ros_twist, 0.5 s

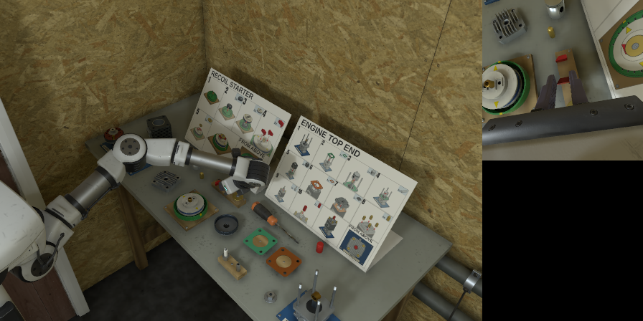R 839 -138 887, 17 67 -72, 97 -24 0, 23. Base. Camera 26 -820 1886, 61 46 -64, 60 -80 0

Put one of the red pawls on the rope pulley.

twist: {linear: {x: -0.115, y: 0.051, z: 0.060}, angular: {x: -0.01, y: 0.02, z: -1.23}}
gripper: {position: 0.000}
cmd_vel: {linear: {x: 0.000, y: 0.000}, angular: {z: 0.000}}
